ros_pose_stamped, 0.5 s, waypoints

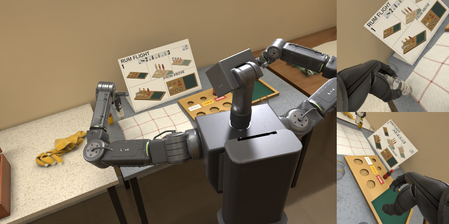R 498 -241 203, 0 0 -100, 82 58 0, 41, tips 13 13 105, 20 66 106, 6 67 106, -8 34 56, -18 33 50. L 547 418 134, -1 -2 -100, -100 4 1, 25, tips 13 -20 104, 21 -57 105, 6 -57 105, -8 -34 49, -18 -34 44. Base. Camera -596 298 991, 77 -8 -64, -18 -98 -9
right_pose: {position: {x: 0.4981, y: -0.2409, z: 0.2026}, orientation: {x: 0.459, y: 0.889, z: 0.001, w: 0.002}}
right_gripper: {position: 0.0412}
right_thumb: {thumb_x: 0.0129, thumb_y: 0.0128, thumb_z: 0.1045}
right_index: {index_x: 0.0202, index_y: 0.0665, index_z: 0.1058}
right_middle: {middle_x: 0.0056, middle_y: 0.0666, middle_z: 0.1057}
right_ring: {ring_x: -0.0084, ring_y: 0.0338, ring_z: 0.0556}
right_little: {little_x: -0.0176, little_y: 0.0331, little_z: 0.0500}
left_pose: {position: {x: 0.5468, y: 0.4177, z: 0.1340}, orientation: {x: 0.694, y: -0.720, z: 0.003, w: 0.008}}
left_gripper: {position: 0.0248}
left_thumb: {thumb_x: 0.0128, thumb_y: -0.0198, thumb_z: 0.1043}
left_index: {index_x: 0.0206, index_y: -0.0572, index_z: 0.1053}
left_middle: {middle_x: 0.0057, middle_y: -0.0571, middle_z: 0.1054}
left_ring: {ring_x: -0.0083, ring_y: -0.0336, ring_z: 0.0492}
left_little: {little_x: -0.0182, little_y: -0.0342, little_z: 0.0440}
base: {forward: 0.0000, left: 0.0000, turn_left: 0.000}

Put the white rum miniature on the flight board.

right_pose: {position: {x: 0.4974, y: -0.2418, z: 0.2026}, orientation: {x: 0.459, y: 0.889, z: 0.002, w: 0.002}}
right_gripper: {position: 0.0415}
right_thumb: {thumb_x: 0.0130, thumb_y: 0.0128, thumb_z: 0.1045}
right_little: {little_x: -0.0174, little_y: 0.0331, little_z: 0.0502}
left_pose: {position: {x: 0.6179, y: 0.3050, z: 0.1527}, orientation: {x: 0.655, y: -0.756, z: 0.003, w: 0.004}}
left_gripper: {position: 0.0099}
left_thumb: {thumb_x: 0.0138, thumb_y: -0.0376, thumb_z: 0.0993}
left_index: {index_x: 0.0190, index_y: -0.0470, index_z: 0.1024}
left_middle: {middle_x: 0.0053, middle_y: -0.0477, middle_z: 0.1022}
left_ring: {ring_x: -0.0083, ring_y: -0.0346, ring_z: 0.0475}
left_little: {little_x: -0.0180, little_y: -0.0343, little_z: 0.0439}
base: {forward: 0.0000, left: -0.0001, turn_left: 0.000}
